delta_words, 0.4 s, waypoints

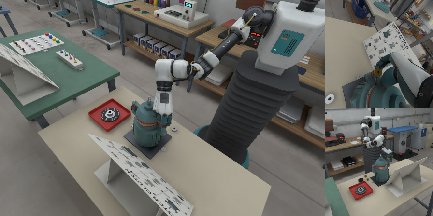R 57 549 460, 0 100 0, 1 0 -100, 19, tips 13 30 124, 24 62 125, 7 64 125, -10 42 56, -22 42 51. Base. Camera 770, 6 71 70, 100 -8 0

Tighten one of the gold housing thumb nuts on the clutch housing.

R left 2 cw 28 close 15t506531487i497488496m499484493r500502499l500500500 B500500499
